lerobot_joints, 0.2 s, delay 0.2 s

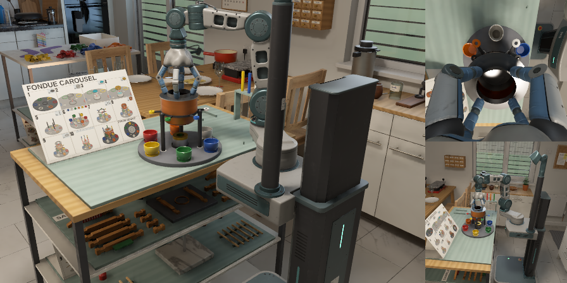R joints 33 -71 0 94 0 86 -97, 455 112 252, 0 0 -100, -71 71 0, 83, tips 0 -50 157, 51 0 157, 0 52 158, -51 0 158. Torso joints 588. Base. Camera -762 990 673, 70 -60 -39, -65 -76 1
{"j1.pos": 32.7, "j2.pos": -70.9, "j3.pos": 0.2, "j4.pos": 93.7, "j5.pos": 0.0, "j6.pos": 86.1, "j7.pos": -96.9, "grip.pos": 52, "thumb_x.pos": 0.0, "thumb_y.pos": -50.2, "thumb_z.pos": 157.1, "index_x.pos": 50.8, "index_y.pos": 0.0, "index_z.pos": 157.5, "middle_x.pos": 0.0, "middle_y.pos": 51.6, "middle_z.pos": 157.7, "ring_x.pos": -51.1, "ring_y.pos": 0.0, "ring_z.pos": 157.7, "t1.pos": 588.2, "forward.pos": 0.0, "left.pos": 0.0, "turn_left.pos": 0.0}

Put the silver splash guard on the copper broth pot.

{"j1.pos": 32.7, "j2.pos": -70.9, "j3.pos": 0.1, "j4.pos": 93.9, "j5.pos": -0.2, "j6.pos": 86.0, "j7.pos": -96.7, "grip.pos": 56, "thumb_x.pos": 0.0, "thumb_y.pos": -55.0, "thumb_z.pos": 157.1, "index_x.pos": 55.4, "index_y.pos": 0.0, "index_z.pos": 157.5, "middle_x.pos": 0.0, "middle_y.pos": 56.3, "middle_z.pos": 157.6, "ring_x.pos": -56.0, "ring_y.pos": 0.0, "ring_z.pos": 157.6, "t1.pos": 588.2, "forward.pos": 0.0, "left.pos": 0.0, "turn_left.pos": 0.0}
